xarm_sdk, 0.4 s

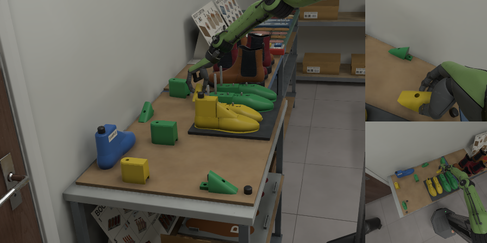R -34 -797 87, 17 2 -98, 4 -100 -1, 25, tips 11 21 124, 27 59 125, 6 64 126, -10 43 56. Base. Camera 1603 -78 746, -82 -40 -41, -41 91 -7
arm.set_servo_cartesian([-34.1, -796.6, 86.9, -179.3, -10.0, 2.0])
arm.set_gripper_position(224)
arm.move_thumb(10.5, 21.5, 124.1)
arm.move_index(27.0, 59.0, 124.6)
arm.move_middle(5.9, 64.5, 125.9)
arm.move_ring(-10.1, 42.8, 56.1)
base.move(0.0, 0.0, 0.0)

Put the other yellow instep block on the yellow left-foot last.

arm.set_servo_cartesian([-33.6, -795.7, 130.8, -179.7, -10.1, 2.0])
arm.set_gripper_position(83)
arm.move_thumb(20.1, 68.1, 103.6)
arm.move_index(20.0, 38.6, 115.2)
arm.move_middle(4.7, 39.3, 112.7)
arm.move_ring(-10.7, 42.5, 56.4)
